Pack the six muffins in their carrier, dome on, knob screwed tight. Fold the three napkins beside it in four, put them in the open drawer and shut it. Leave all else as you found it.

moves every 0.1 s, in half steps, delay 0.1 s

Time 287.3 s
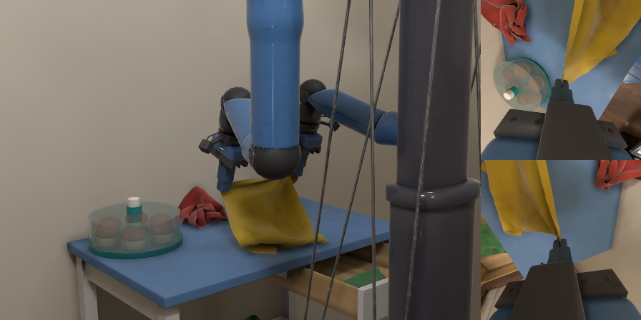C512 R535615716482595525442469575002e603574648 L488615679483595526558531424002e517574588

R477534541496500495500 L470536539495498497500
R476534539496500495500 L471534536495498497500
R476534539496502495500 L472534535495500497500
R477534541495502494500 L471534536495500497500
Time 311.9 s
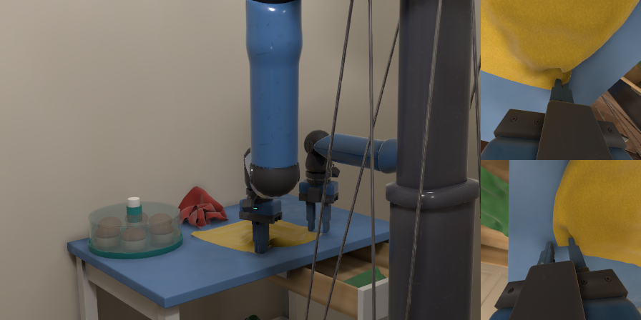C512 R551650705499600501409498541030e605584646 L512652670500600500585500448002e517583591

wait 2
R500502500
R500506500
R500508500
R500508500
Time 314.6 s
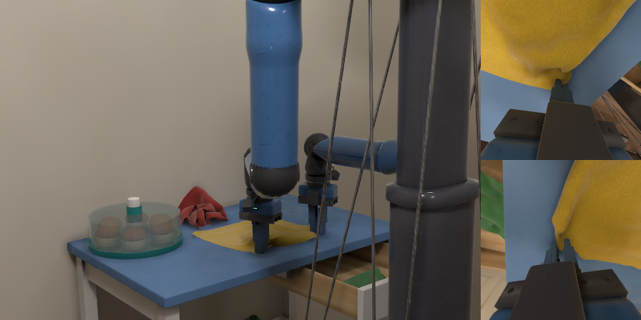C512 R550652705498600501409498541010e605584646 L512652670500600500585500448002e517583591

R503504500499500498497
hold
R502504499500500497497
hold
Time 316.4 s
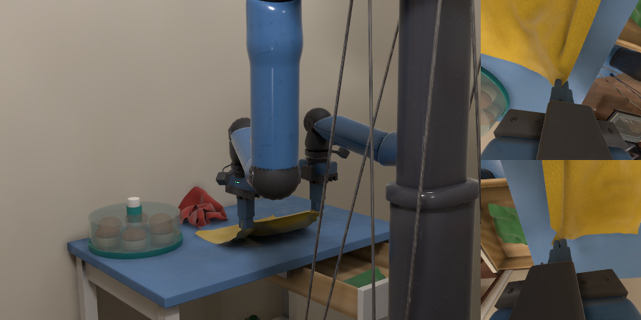C512 R549632703498600503432496573001e606584645 L502632666498600504566504425002e517584586

R492460507504512502500 L486462499501508504500
R494468505504508502500 L489470502500506503500
R497478505503506500500 L491478502500504503500
R500488503
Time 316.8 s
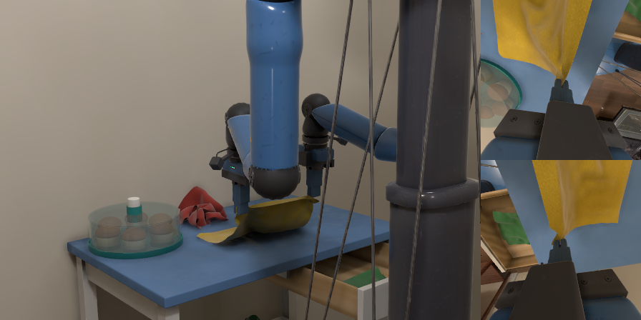C512 R547624703496600506438493578001e605584646 L500624667497600506561507421002e517584587

L497498497
R503500503500500500500 L499500498500500500500
L499500498
hold
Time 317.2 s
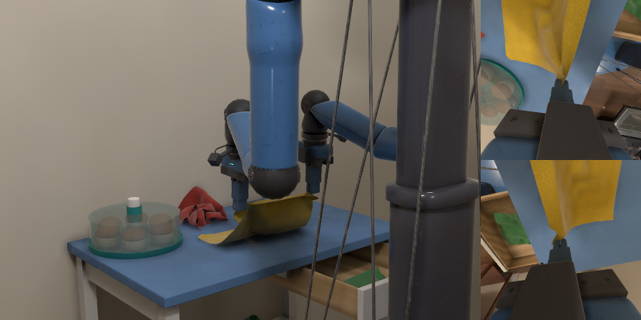C512 R547623704496600506439493579001e605584646 L499623667497600506560507421002e517584587

hold
hold
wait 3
R495506512 L491506508
R486510523500500497500 L482510519497500500500
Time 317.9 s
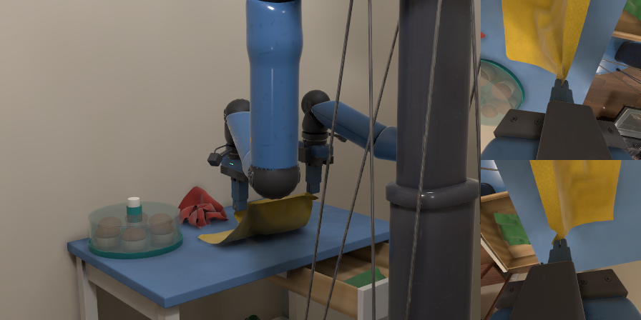C512 R547623704496600506439493579001e604584647 L499623667497600506560507421002e517584588

R478512533497500497500 L475514529
R473516539497500497500 L471516536497498500500
R472518541 L466518537496498498500
R473518539499500498500 L468518536
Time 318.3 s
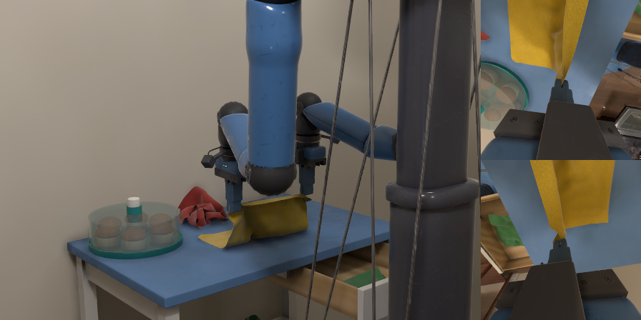C512 R542626711497600504439496579001e597583654 L494626673498600504561505421002e514583596

R475520538497500497500 L471520536497500500500
R475520538 L472522535497500500500
R475522538499498498500 L471524533497500500500
R475526538497498497500 L472526535497500500500
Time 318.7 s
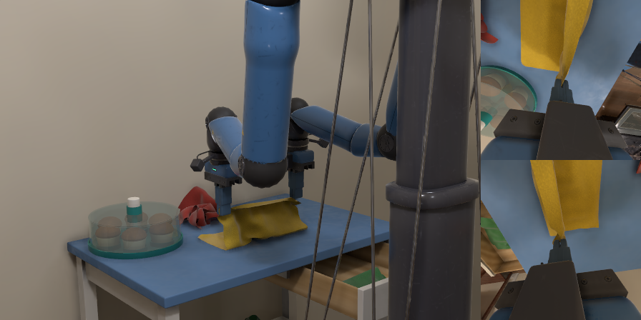C512 R535631718499600502439498579001e590580662 L488631681499600502560502420002e511581605

R478528538 L472528535497498500500
R479530537 L475530532497498500500
R481534533500500500500 L478534530
R481536530 L478536527
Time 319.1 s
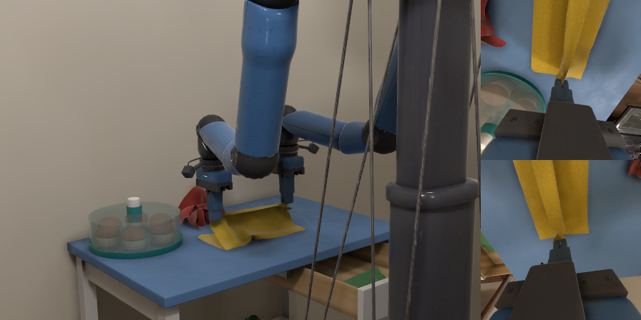C512 R530637726500600500439500579001e584577669 L482637689501600500561500420002e507578614

R484534527502500499500 L481536524
R487530525 L482532521
R490524519 L485524516
R493518514 L491518511
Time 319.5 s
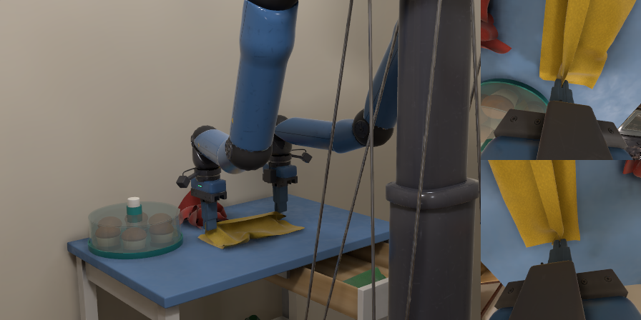C512 R526644731500600500439500579001e579574674 L478645694500600500560500420002e505575620

R499510508 L495510504
hold
L499500498
hold
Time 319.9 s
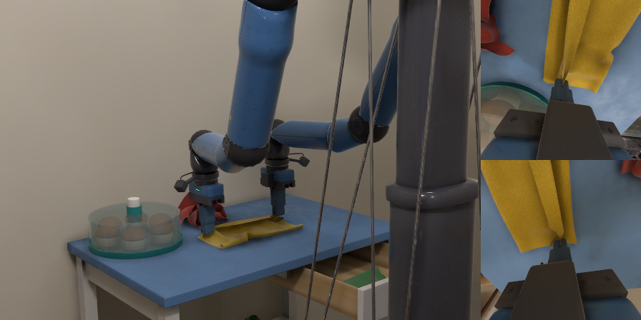C512 R525646732500600500439500579001e579574675 L478646695500600500560500420002e504575621

R501502504 L497502500
R496508511 L494508505
R493514517 L489514512
R493516517 L488516513
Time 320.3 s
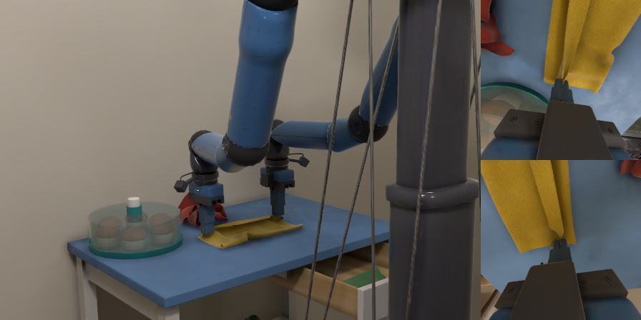C512 R525647734500600500439500579001e577572677 L477647696500600500561500420002e503573623

R495512515 L492512509
R498506510 L495506504
hold
hold
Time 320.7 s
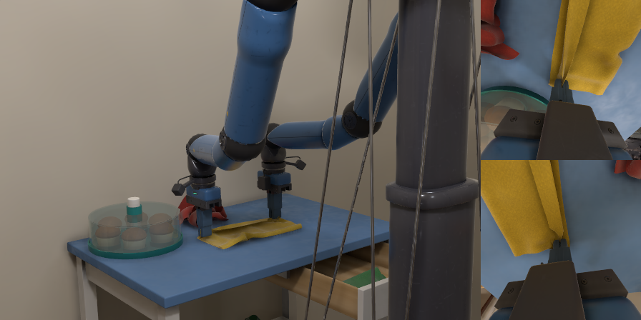C512 R523649736500600500439500579001e575571679 L475649698500600500561500420002e502572625

hold
hold
R504502502500500500538 L499502498500500500538
hold
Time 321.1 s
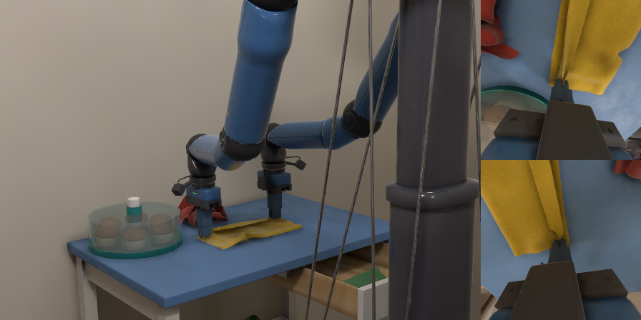C512 R523649736500600500439500579001e575571679 L475649698501600501560500420002e502572625

L499500498
hold
hold
hold
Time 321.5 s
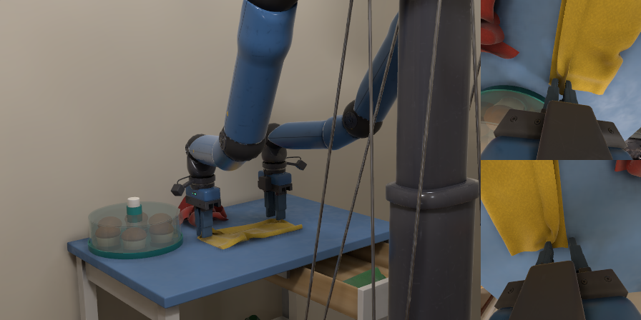C512 R524650736500600500439500579039e575571679 L475649698500600501561500420027e502572625

hold
hold
hold
hold
R494498508 L497498505
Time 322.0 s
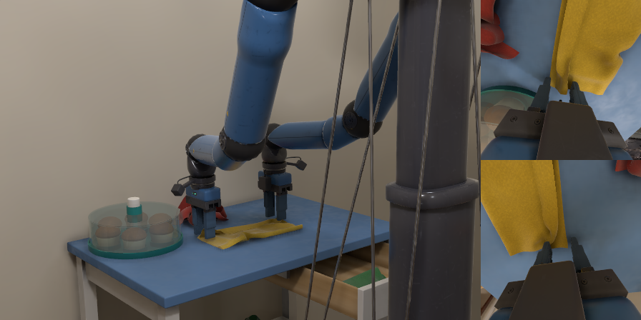C512 R524650736500600500439500579039e575571679 L475649698500600500561500420040e502572625

R488498516 L492496512
R483498526 L488494516
R481498527 L486490517
R484484522 L489480512
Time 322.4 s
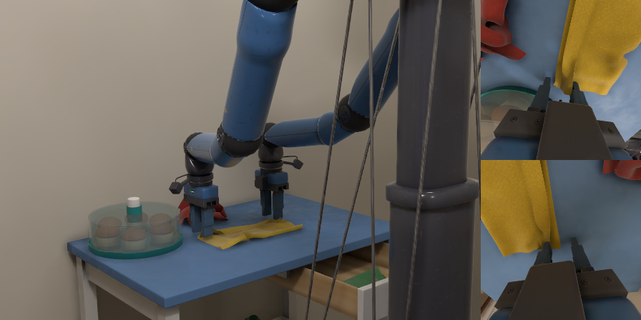C512 R521649740500600500439500579039e572568683 L473648701500600501561500420040e501570628

R492472512 L495474504
R498466504 L500472500
R503468500 L503476497
R503476500 L502482499
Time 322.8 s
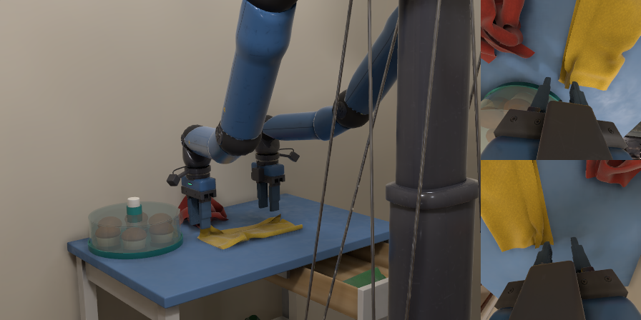C512 R519643743500600500439500579039e571566685 L472643702500600501561500420040e501570628

R502484499 L500488500
R500492500
L500498500
R500500500
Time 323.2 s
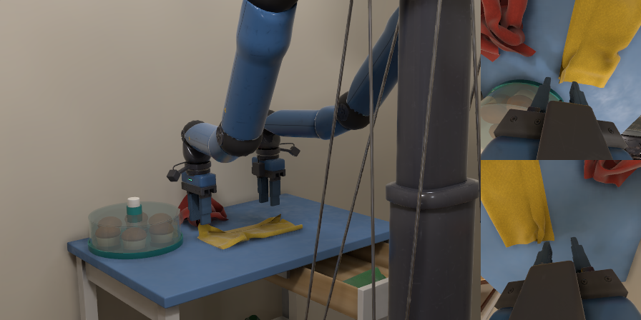C512 R519641743500600500439500579039e571566684 L472641702500600500561500420040e501570628

hold
hold
hold
hold
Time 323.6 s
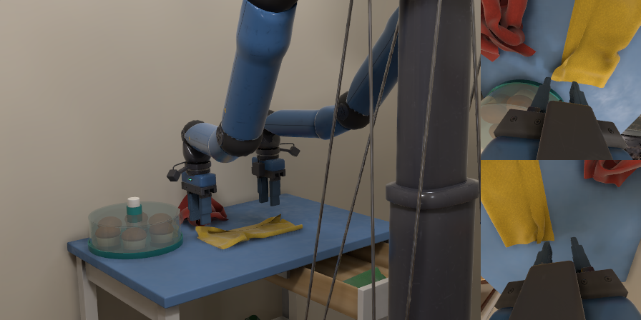C512 R519641743500600500439500579039e571566684 L472641702500600501561500420040e501570628

hold
hold
L502498499500492500500
L502496496500482500500
L505494493500474500500
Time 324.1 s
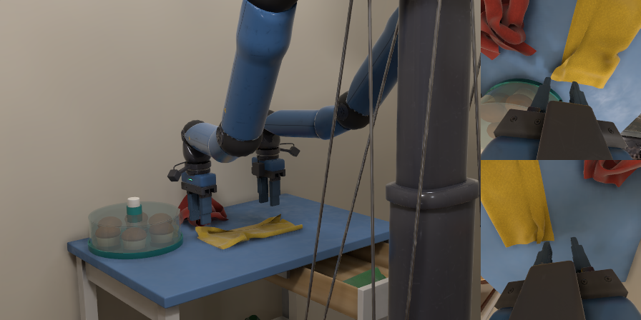C512 R519641743500600500439500579039e571566684 L473641702500600500566500425040e501571628

L506494492500468500500
L508494493500466500500
L508494493500468500500
L506494492500468500500
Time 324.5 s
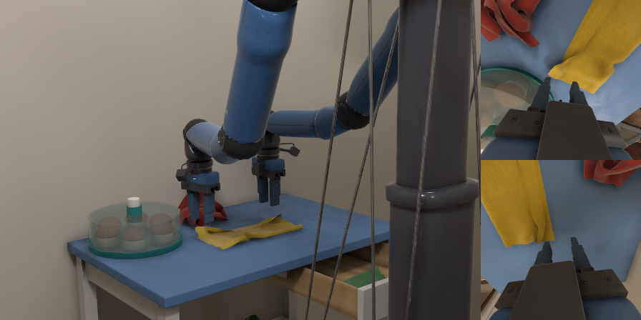C512 R519641743500600500439500579039e571566684 L474639700500600501582500443040e502572625

L506494492500466500500
L508494493500466500500
L508494493500468500500
L505494493500468500500
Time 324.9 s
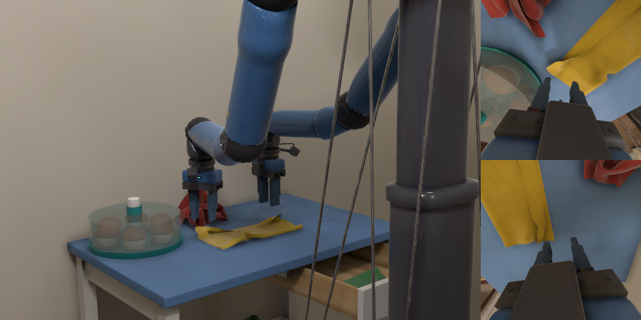C512 R519641743500600500439500579039e571566684 L475638699500600501594500466040e503573623

L505494493500468500500
L506494492500468500500
L506494492499468498500
L508494493499466498500
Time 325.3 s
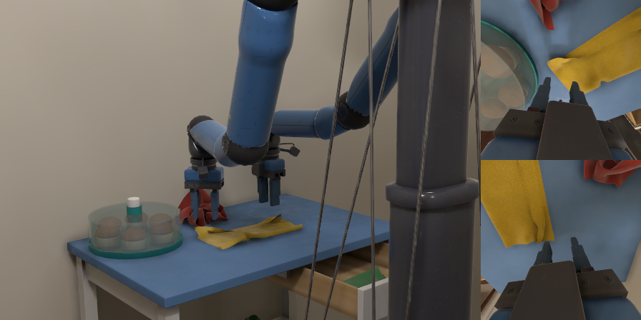C512 R519641743500600500439500579039e571566684 L477637697500600500600500491040e504574622

L508494493500466500500
L506494492500468500500
L506494492500468500500
L506494492500468500500
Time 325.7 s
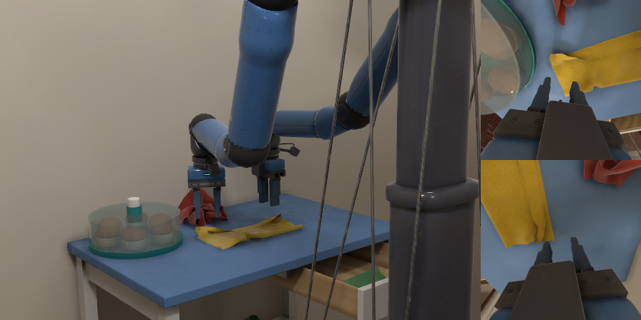C512 R519641743500600500439500579039e571566684 L478636695500600500599500517040e505575620

L505494493500466500500
L505494493500466500500
L508494493500468500500
L508494493500470500500
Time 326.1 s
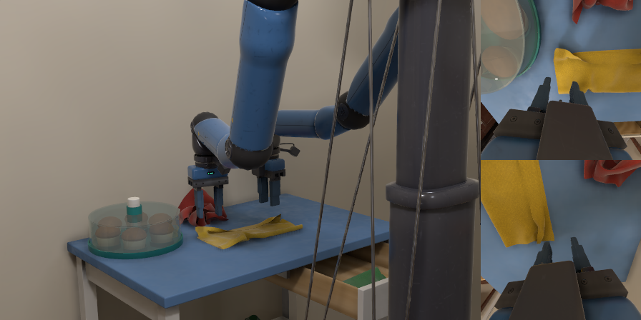C512 R519641743500600500439500579039e571566684 L479634694500600500591500541040e506576618

L505496493500474500500
L503496495500480500500
L503496497500486500500
L502498499500492500500
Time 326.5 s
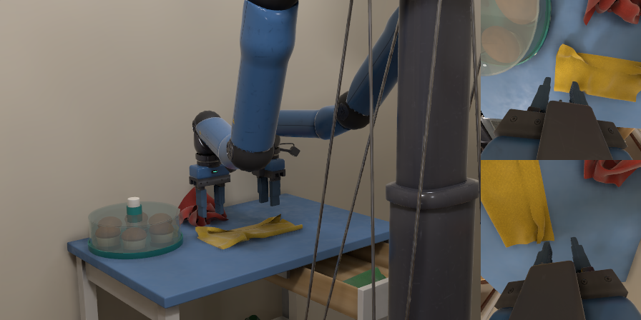C512 R519641743500600500439500579039e571566684 L480634693500600500583500556040e506576617

hold
hold
R502500499500500500496 L498500501500510500516
R502500496 L498502504500518500500
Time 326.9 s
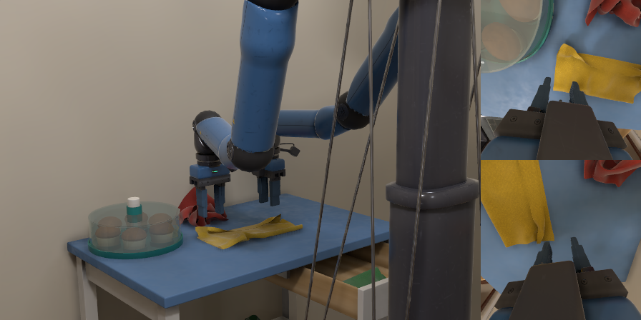C512 R519641743500600500439500579039e571566684 L480634693500600500584500554040e506576617

R503498492 L495504507500526500500
R503498492 L494506508500532500500
R503498492 L494506508500532500500
R503500492 L494506505500532500500
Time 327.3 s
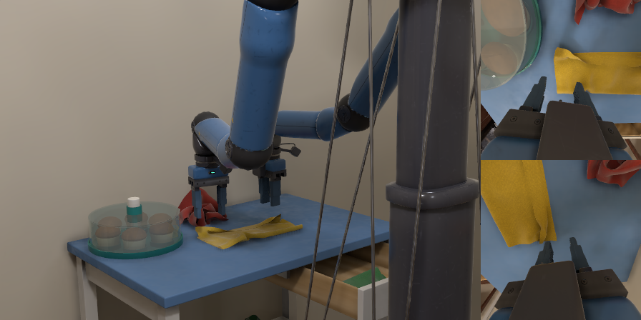C512 R520641741500600500439500579035e573568682 L479635695500600500594500534056e506576619

R503500492 L495504507500534500500
R503498492 L494504508500534500500
R503498492 L494504508500532500500
R505500493 L494506505500532500500
